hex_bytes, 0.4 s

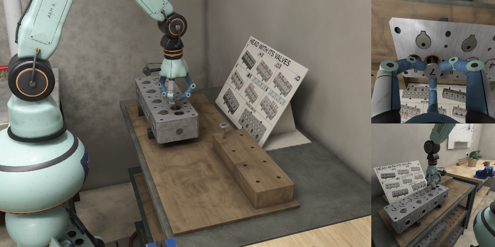R -54 530 1208, -1 100 0, 17 0 98, 28, tips 0 -23 131, 18 10 131, -19 11 131. Base. Camera 681, -2 45 89, 100 4 0

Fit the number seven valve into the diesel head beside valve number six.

7F9803919800800800E7A80080C7F080E7FD7FF7FB7EA7FF800800800
